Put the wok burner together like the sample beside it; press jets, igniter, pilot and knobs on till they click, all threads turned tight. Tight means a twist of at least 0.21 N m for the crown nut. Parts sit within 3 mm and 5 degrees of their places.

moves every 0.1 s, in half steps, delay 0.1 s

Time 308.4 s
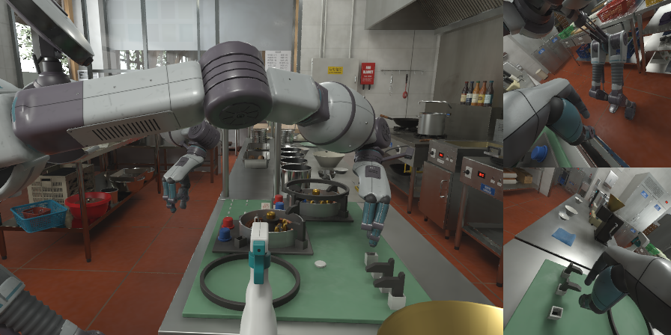C513 R573584436497600494476493403012t521535654i523581655m509554592e493501402 L441596522499600500553500585009t521463653i523421655m509446592e384531623

R523534473500490496500
R508526494
R502510499499498498500
hold
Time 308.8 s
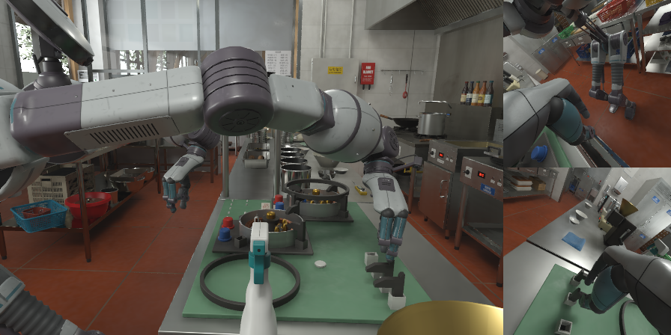C513 R578589431499600494482494402012t521535654i523581655m509554593e494504399 L441596522499600500553500585009t521463653i523421655m509446592e384531623

hold
R502522499t500503500i500499500
R504544498t500506500i500496500
R502548499t500506500
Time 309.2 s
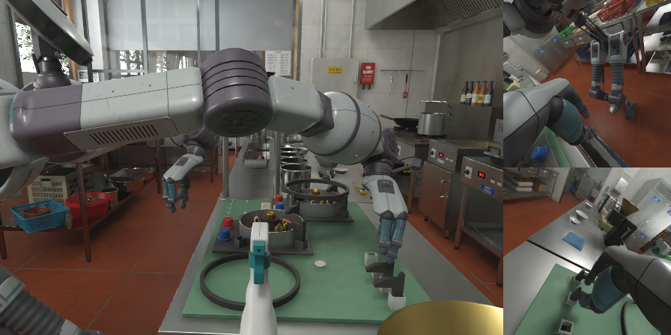C513 R578592430499600493483493402010t521536654i523580655m509554593e494505399 L441596522499600500553500585009t521463653i523421655m509446592e384531623

R500532500t500506500i500496500
R498516501t500506499i500495500
Rt500505499
R500500500t500505500i501495500
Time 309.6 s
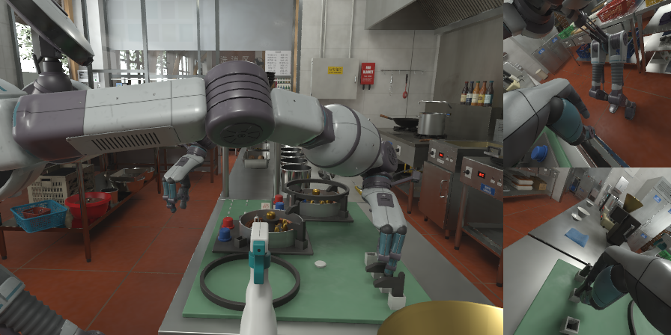C513 R578598430499600493483493402000t521544653i524575655m509554593e495509400 L441596522499600500553500585009t521463653i523421655m509446592e384531623

Rt500502499i500497499
Rt501508497i502491497m500500497
Rt502514495i503485495m500499496
Rt502517494i503484494
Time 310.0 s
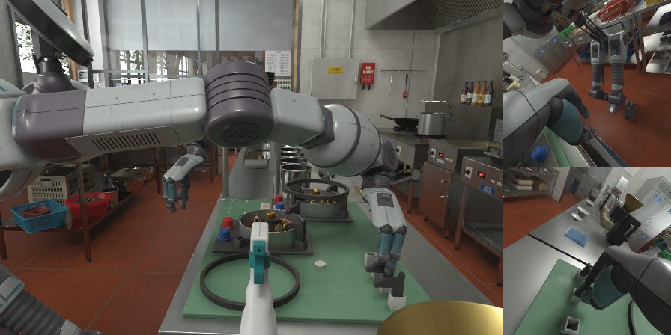C513 R578598430499600493483493402000t521545653i524573655m509554591e495509400 L441596522499600500553500585009t521463653i523421655m509446592e384531623

Rm500500496
Rm500500496
R500496500m500500496
R500490500m500500496
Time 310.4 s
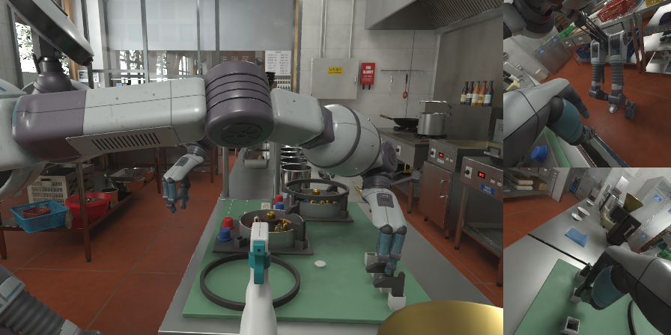C513 R578598430499600493483493402000t521546653i525572654m509554586e495509400 L441596522499600500553500585009t521463653i523421655m509446592e384531623

R500470500
R496452502500502500500m500500496
R483438511500512500500
R464442522500524500500m500501497
